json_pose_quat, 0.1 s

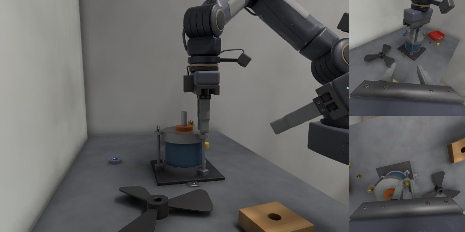R 493 -219 125, 0 0 -100, 37 93 0, 18. L 443 -35 157, 35 -77 -53, -91 -41 0, 56. Base. Camera 790 266 235, -42 -90 -15, -91 42 -1
{"right": {"position": [0.493, -0.219, 0.125], "rotation": [0.002, -0.190, -0.982, 0.001], "gripper": 0.018}, "left": {"position": [0.443, -0.035, 0.157], "rotation": [0.262, 0.735, -0.475, 0.407], "gripper": 0.056}, "base": [0.000, 0.000, 0.000]}

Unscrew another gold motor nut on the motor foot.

{"right": {"rotation": [0.002, -0.245, -0.969, 0.001], "gripper": 0.028}}
